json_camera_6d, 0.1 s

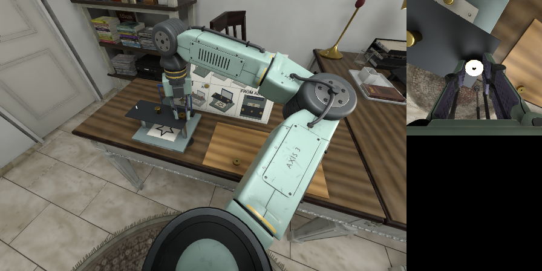R -79 -81 558, 0 65 76, 98 -14 11, 27. Base. Camera 519, 0 -66 -75
{"arm": {"position": [-0.079, -0.081, 0.558], "rotation": [-0.177, -0.743, 0.645, 0.984, -0.137, 0.112], "gripper": 0.027}, "base": [0.000, 0.000, 0.000]}

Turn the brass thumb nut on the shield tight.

{"arm": {"position": [-0.079, -0.081, 0.558], "rotation": [0.306, -0.719, 0.624, 0.952, 0.227, -0.205], "gripper": 0.000}, "base": [0.000, 0.000, 0.000]}
